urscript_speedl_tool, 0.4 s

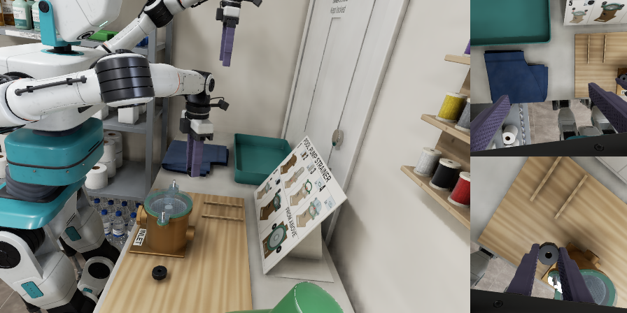R -68 421 819, 1 100 0, 47 0 -88, 30. L -19 129 1107, 0 100 0, 12 0 -99, 128. Base. Camera 602, 6 40 91, 99 -14 0

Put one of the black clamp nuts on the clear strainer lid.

speedl(in_tool([-0.130, 0.043, -0.050, 0.00, 0.00, -0.63]), a=5) # right
rq_move(213) # right
speedl(in_tool([0.000, 0.000, 0.000, 0.00, 0.00, 0.00]), a=5) # left
rq_move(0) # left
set_base([0.000, 0.000, 0.000])
